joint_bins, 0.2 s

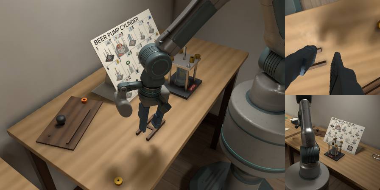R joints -62 25 110 0 38 87, 282 470 99, 6 11 -99, 42 90 12, 31. Torso joints 125. Base. Camera -100 908 695, 52 -58 -62, -75 -66 0

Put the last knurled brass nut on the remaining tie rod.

118 147 104 126 133 142 89 128 128 128 128
